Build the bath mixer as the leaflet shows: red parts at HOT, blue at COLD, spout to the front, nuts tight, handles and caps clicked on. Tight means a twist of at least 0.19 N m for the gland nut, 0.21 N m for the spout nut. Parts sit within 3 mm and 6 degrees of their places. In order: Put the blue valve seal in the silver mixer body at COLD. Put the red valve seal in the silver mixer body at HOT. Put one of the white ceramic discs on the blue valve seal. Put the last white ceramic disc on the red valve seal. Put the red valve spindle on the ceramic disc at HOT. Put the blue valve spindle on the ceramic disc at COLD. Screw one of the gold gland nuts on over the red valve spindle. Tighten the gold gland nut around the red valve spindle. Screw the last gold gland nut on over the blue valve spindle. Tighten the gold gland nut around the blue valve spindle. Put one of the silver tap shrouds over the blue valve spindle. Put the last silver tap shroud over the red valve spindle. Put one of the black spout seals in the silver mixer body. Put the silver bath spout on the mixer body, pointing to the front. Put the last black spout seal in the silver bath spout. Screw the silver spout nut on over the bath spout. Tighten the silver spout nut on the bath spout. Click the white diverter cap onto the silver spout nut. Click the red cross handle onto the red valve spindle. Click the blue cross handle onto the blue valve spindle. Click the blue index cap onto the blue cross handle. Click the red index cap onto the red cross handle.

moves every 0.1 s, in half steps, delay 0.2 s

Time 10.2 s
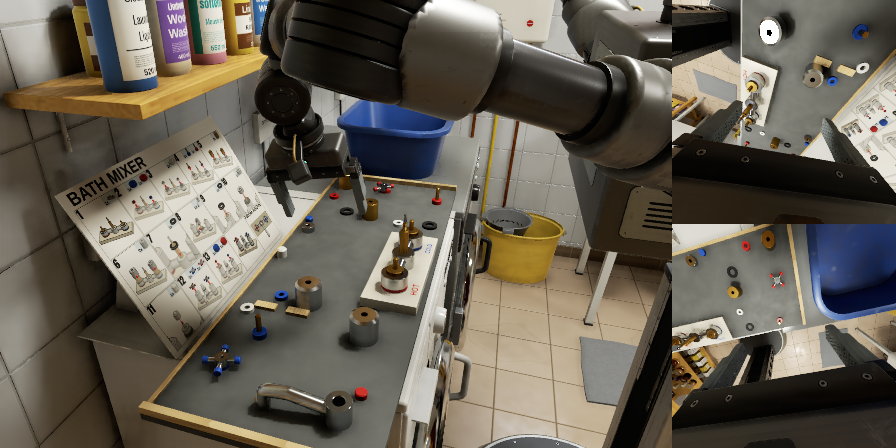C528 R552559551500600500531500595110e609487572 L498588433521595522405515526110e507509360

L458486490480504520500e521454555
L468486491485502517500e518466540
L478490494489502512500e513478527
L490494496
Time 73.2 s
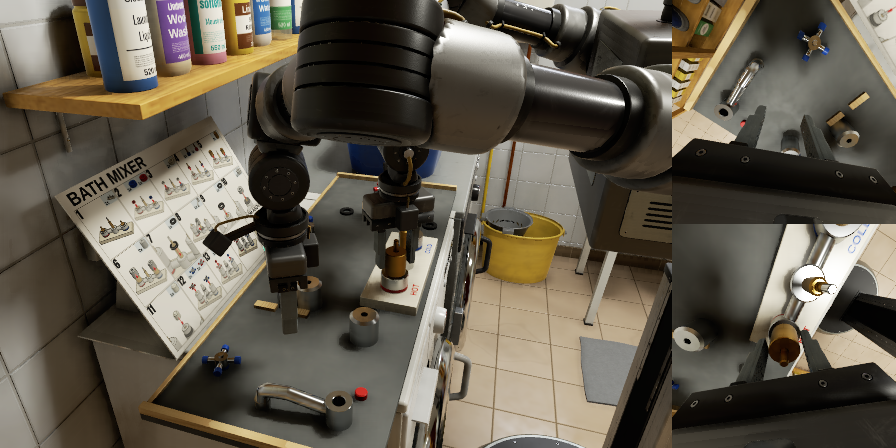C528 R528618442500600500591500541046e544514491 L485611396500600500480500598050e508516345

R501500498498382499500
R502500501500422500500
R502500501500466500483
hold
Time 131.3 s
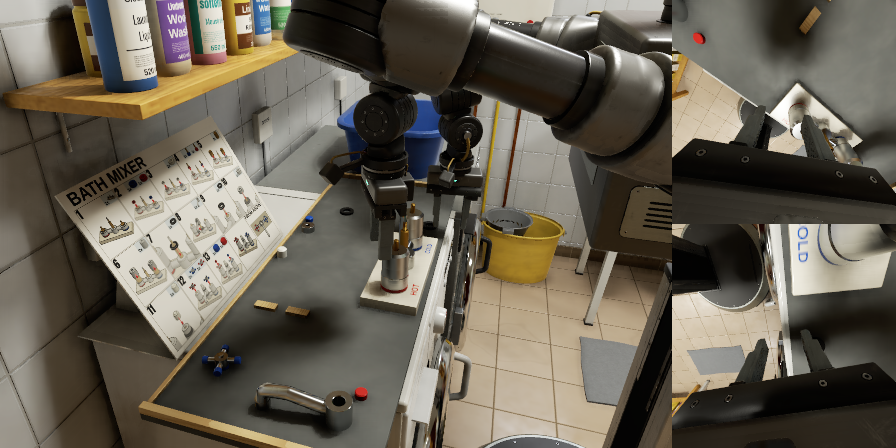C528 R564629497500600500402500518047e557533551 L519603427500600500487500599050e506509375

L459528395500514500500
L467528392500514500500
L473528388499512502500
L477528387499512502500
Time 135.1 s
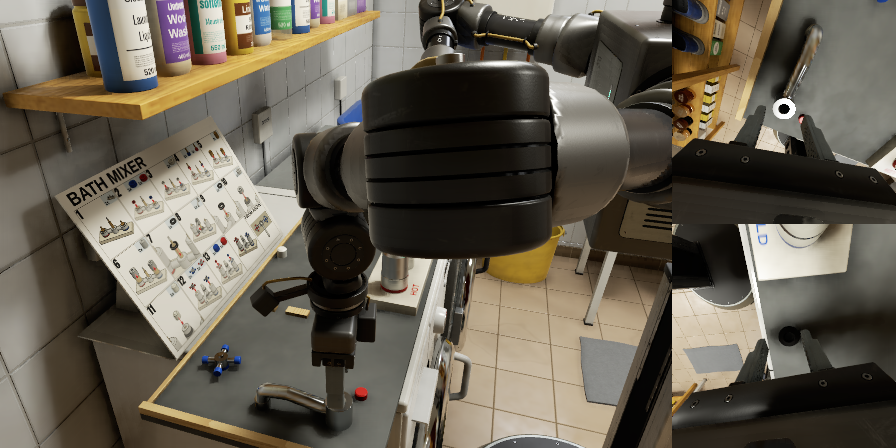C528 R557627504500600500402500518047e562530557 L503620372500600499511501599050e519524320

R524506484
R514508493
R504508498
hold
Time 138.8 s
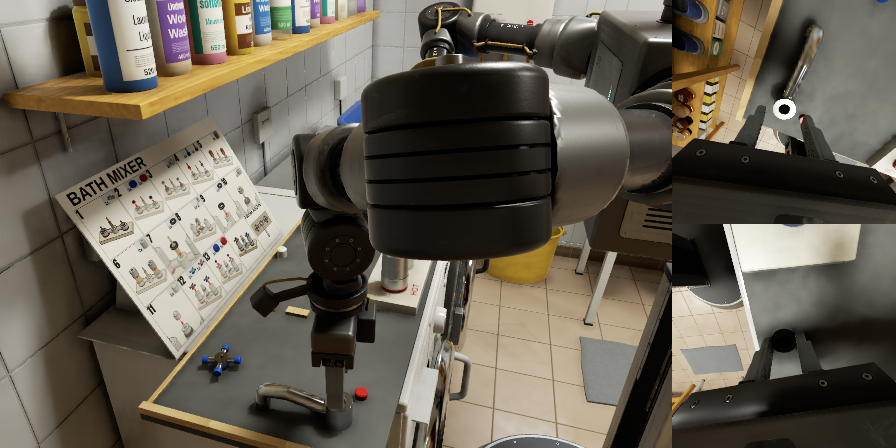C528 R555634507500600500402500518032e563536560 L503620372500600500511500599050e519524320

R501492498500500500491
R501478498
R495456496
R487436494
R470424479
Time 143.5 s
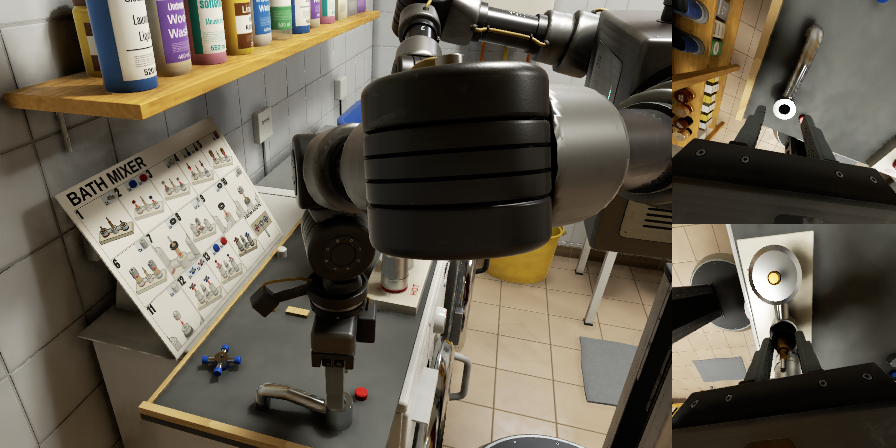C528 R534617460500600500402500519032e544521514 L503620372500600500511500599050e519524320

R502512501
R500512503
R500512500
R500512500
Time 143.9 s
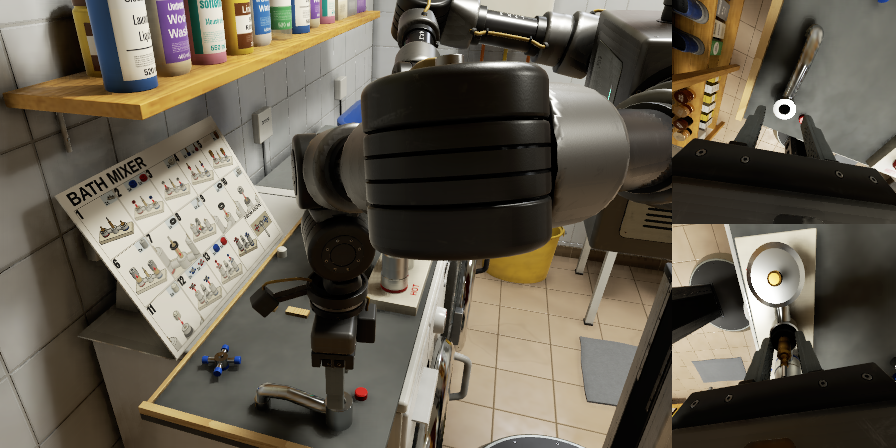C528 R534620459500600500402500518032e543523513 L503620372500600500511500599050e519524320

R500510500
R500508500
hold
hold
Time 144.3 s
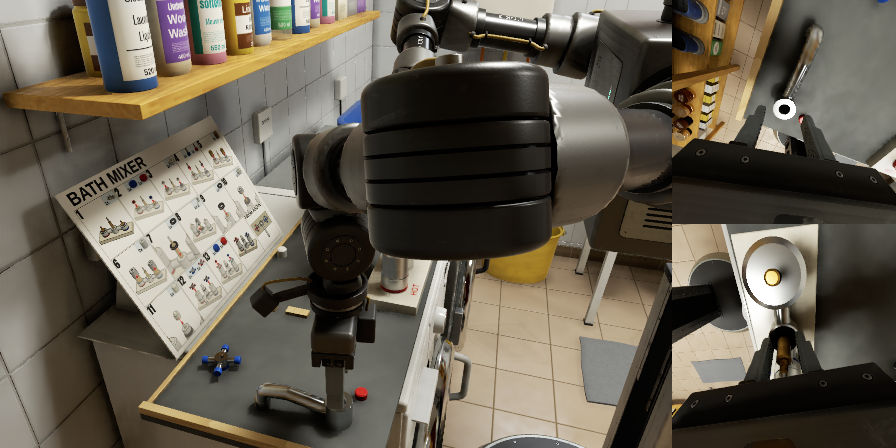C528 R534622460500600500402500518032e543525513 L503620372500600500511500599050e519524320

hold
R500500500
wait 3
R500500500500500500515 L502510501
R500500500500500500512 L503522503
L502538501
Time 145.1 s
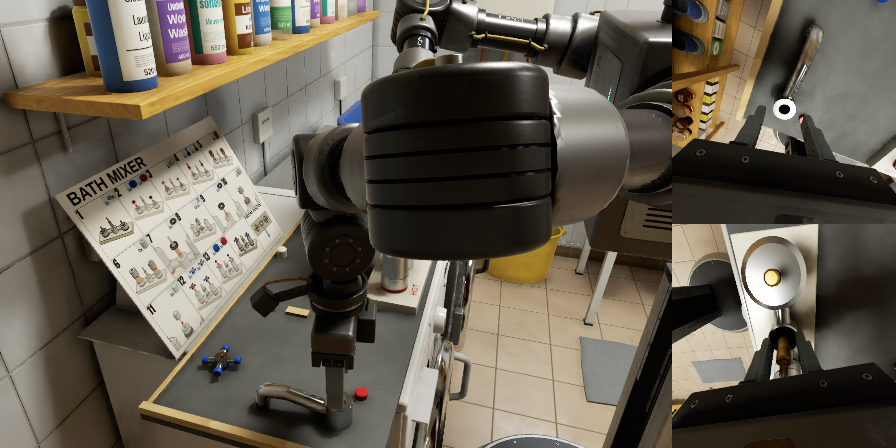C528 R534622460500600500402500519032e543525513 L503620372500600500511500599050e519524320

L500546500
L500544500e494536498
R500498500 L502532501502500501500e498534496
R500488500 L500516500e501522496
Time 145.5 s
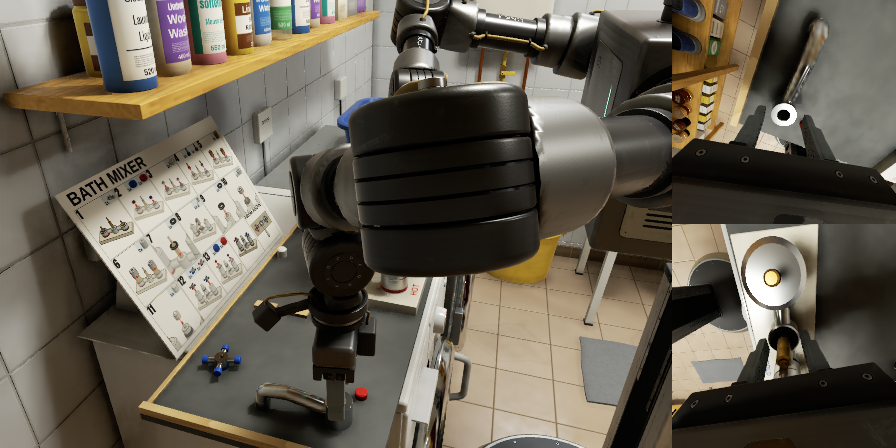C528 R534622460500600500402500519044e543525513 L503626372500600499511501599050e518528321

R502472501 L500506500500500500476
R502444501
R502420501500500500503
R500412503
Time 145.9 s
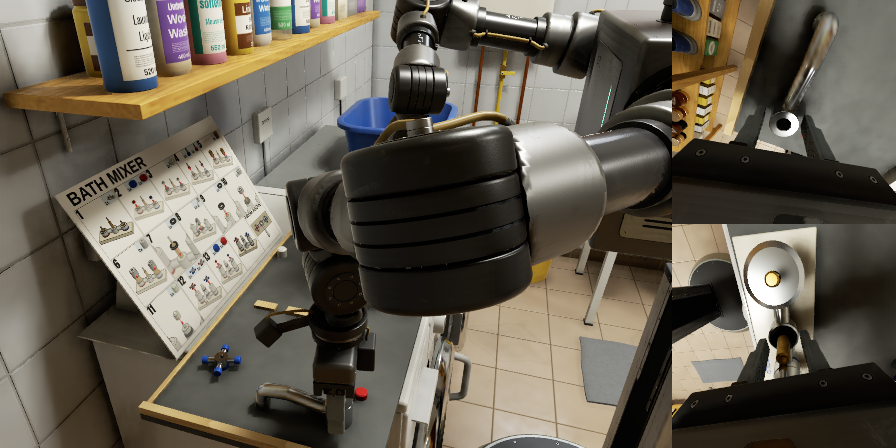C528 R534620460500600500402500518044e543523513 L503631372500600500511500599047e517533321

R496422510
R488446535
R479472561 L502496501
R469500584e520494565 L502484501
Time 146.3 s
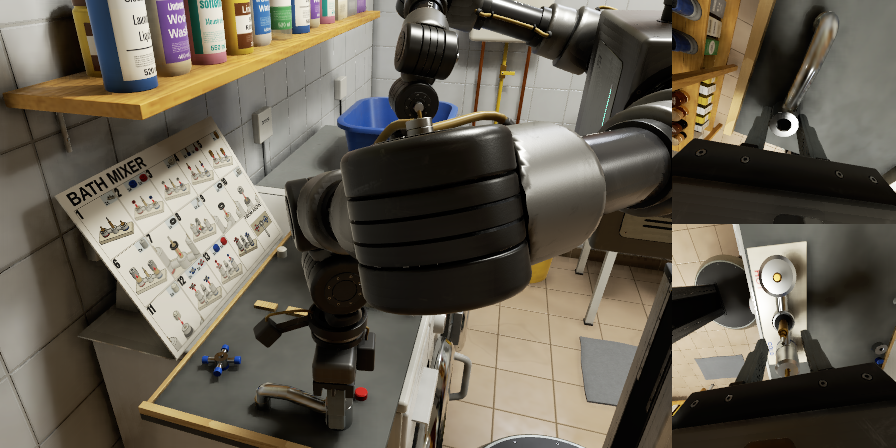C528 R534604460500600500402500519047e546512516 L503631372500600500511500599035e517533321

R464520596e519508570 L501466508502504501500
R464536599e517522568 L503444527502524501500
R467544599e516532564 L507428549500548500500
R467550599e517534560 L512430577500574500500
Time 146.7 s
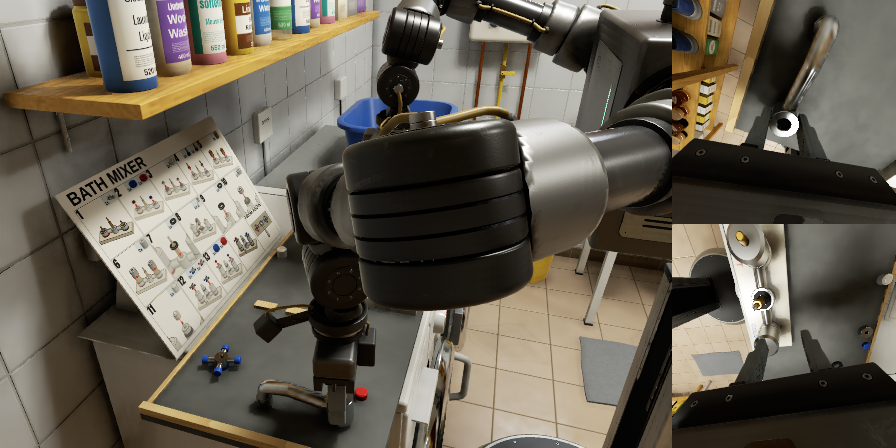C528 R528602475500600500402500518047e550510528 L503628372500600500511500599035e518531320

R465550600e516534554 L512444596499592502500
R465550597e516532549 L515466604499602502500
R464548596 L518476607500608500500
R465550594 L522468602501604498500
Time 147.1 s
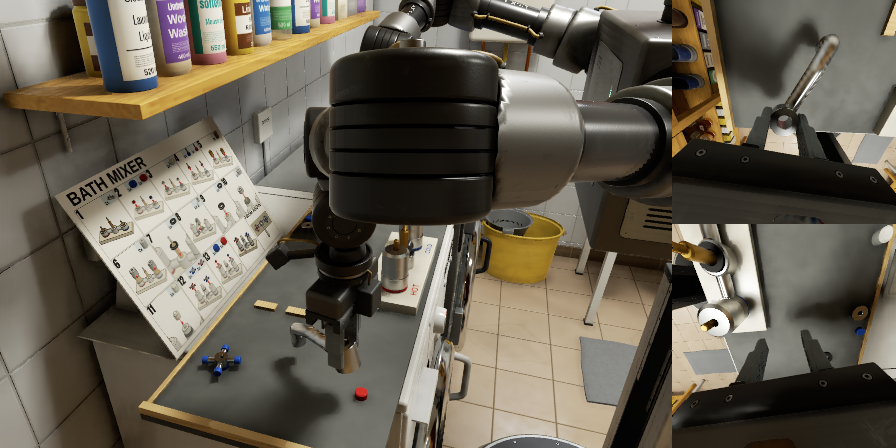C528 R521611495501600500402501518047e553517540 L505615385500600500554500584034e513522331

R466548593 L523448598503594500500
R468544589 L526428589502588501500e498438581
R472538577 L528422583500586500500e507432578
R481530555 L533430587500590500500e508440582
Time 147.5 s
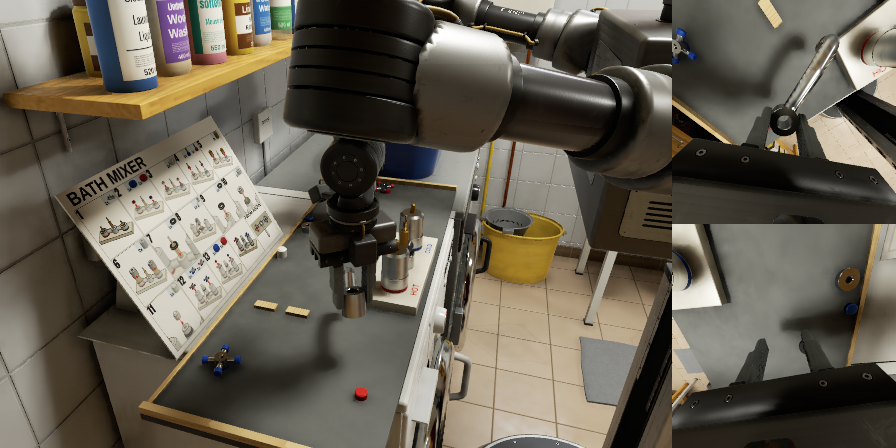C528 R514621514501600500402501518047e556524548 L509609406500600500596500528034e507516350

R489522530 L539448592501594498500e507456589
R494514513 L546472596501602498500e507470599
R499508504 L555490598500612497500e508482603
R503504500 L555496598500612497500e513488604
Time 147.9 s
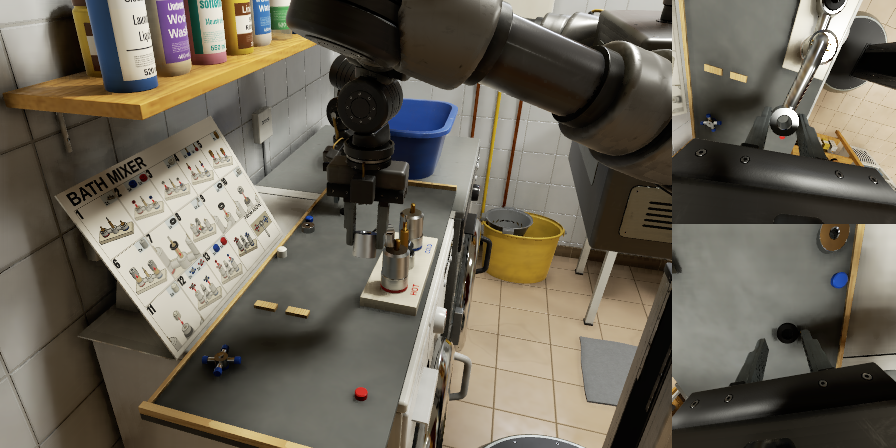C528 R509628526501600500402501518047e557529551 L515595424499600499594501467035e508503368

L550496597501610498500e518490601
L544490586501598498500e521486588
L539486571501582498500e525484572
L537490561501572498500
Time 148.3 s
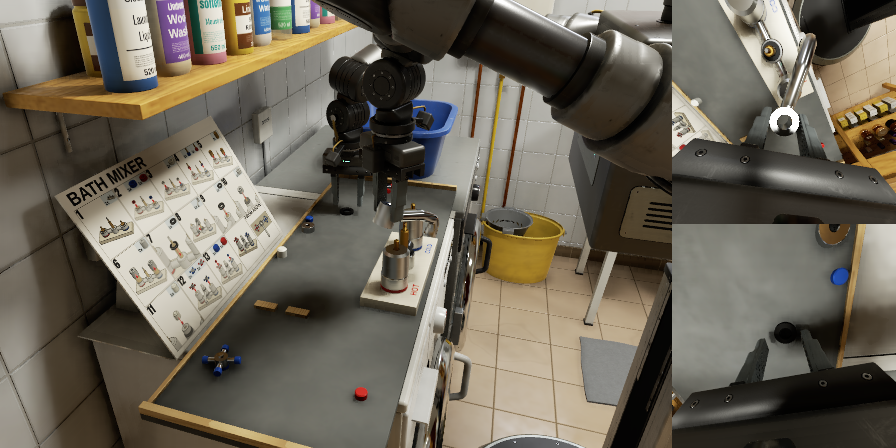C528 R509629526500600500402500518047e557530551 L525594444500600499544499410035e511500389

L536506553501564498500
L525534538502544501500
L513554522500520500500
L505554507
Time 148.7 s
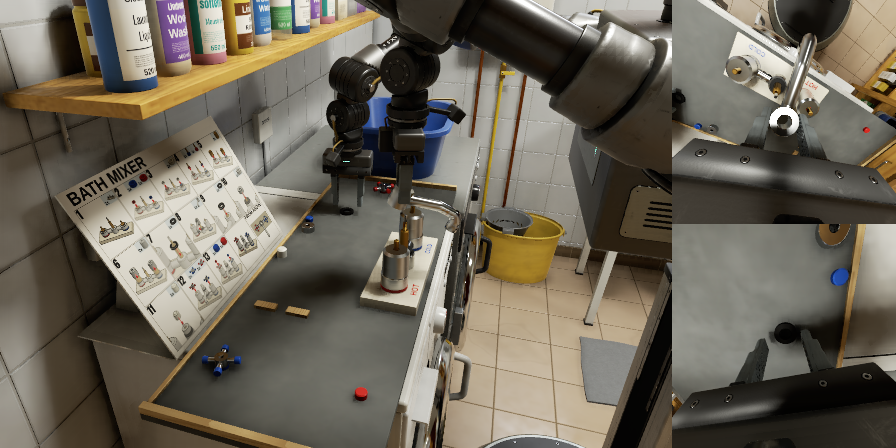C528 R509629526500600500402500518047e557530551 L533593457500600500493500400035e515498403

L500542500501500498500
L497536495
L496518499
L497504500
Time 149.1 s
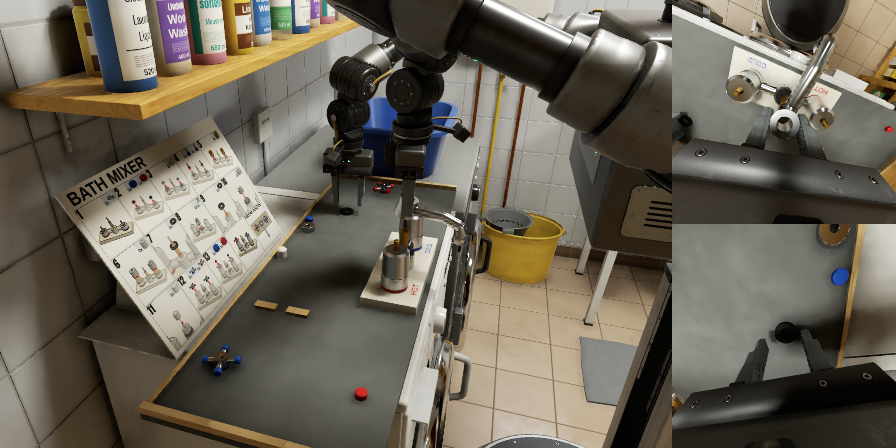C528 R510629526500600500402500518047e557530551 L535602460500600500484500401034e514505409

hold
hold
hold
hold
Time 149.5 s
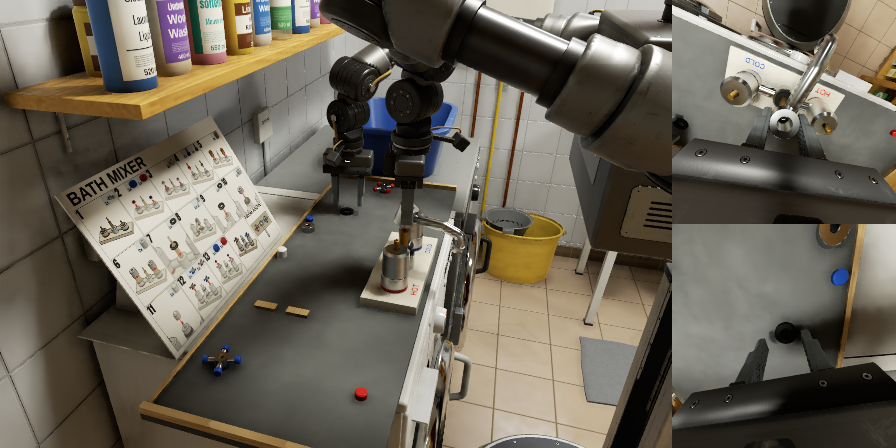C528 R509629526500600500402500518047e557530551 L535605459500600500484500401034e513507409

L497498500500498497490
L497498500500496494500
L499498502498492487500
L500500500496490483500
L500500500497488479500
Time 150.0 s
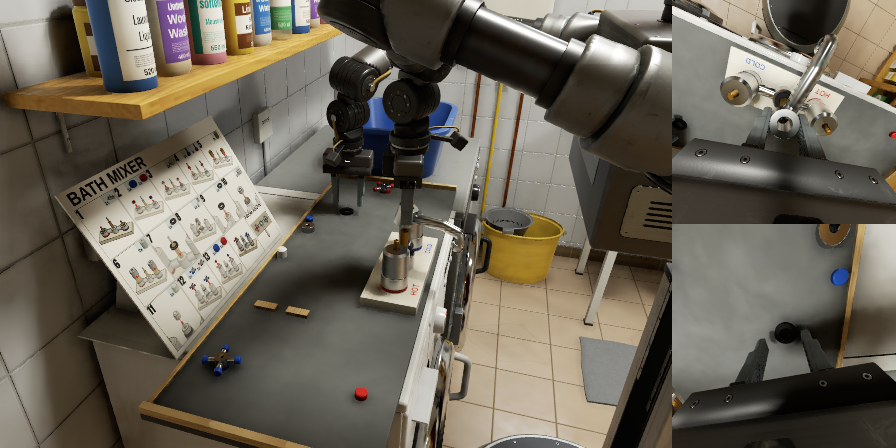C528 R509629526500600500402500518047e557530551 L535605459503600500485500401034e513507408

L500500500499488477500
L501498498499488477500
L501498498499490477500
L500500500499492483500
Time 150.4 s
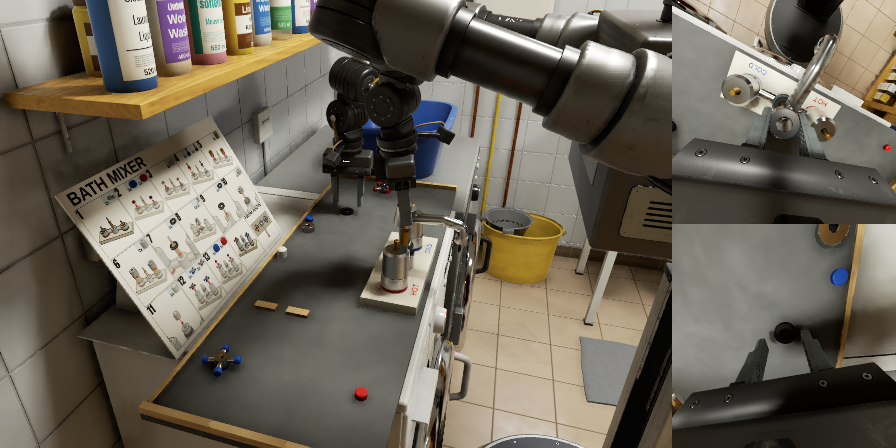C528 R509629526500600500402500518047e557530551 L535605460517598499493500400034e510511405

L500500500499494489500
hold
hold
hold
